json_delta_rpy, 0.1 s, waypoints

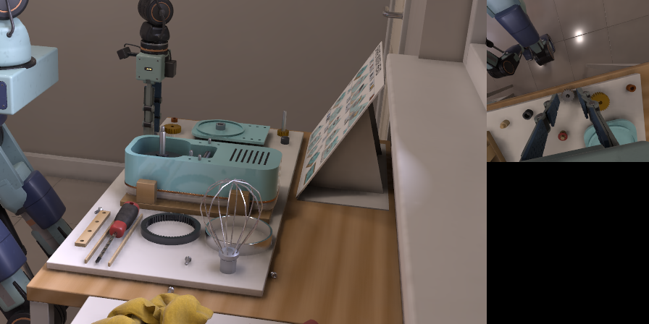R 302 234 767, -1 0 -100, 4 100 0, 43. Base. Camera 687 -1519 1366, -8 93 -35, 99 11 6

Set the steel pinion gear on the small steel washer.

{"arm": {"position": {"x": -0.3, "y": -0.3, "z": -2.6}, "rotation": {"roll": 0.0, "pitch": 0.0, "yaw": 0.2}}, "base": {"forward": -0.2, "left": 0.0, "turn_left": 0.0}}
